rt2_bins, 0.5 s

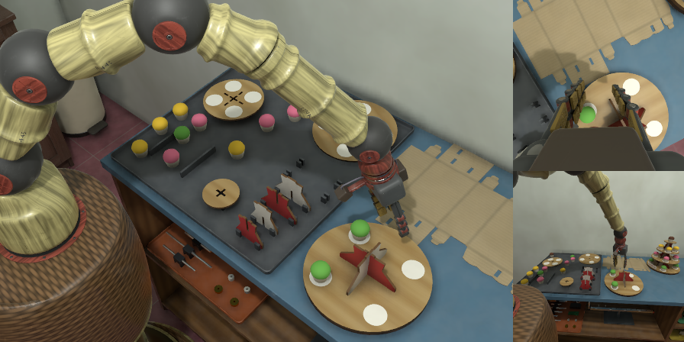R 568 -486 887, 25 -14 -96, -45 -90 1, 58. Base. Camera -144 -846 1899, 45 50 -74, 68 -73 -7

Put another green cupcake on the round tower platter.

0 170 212 132 135 140 131 143 128 128 128
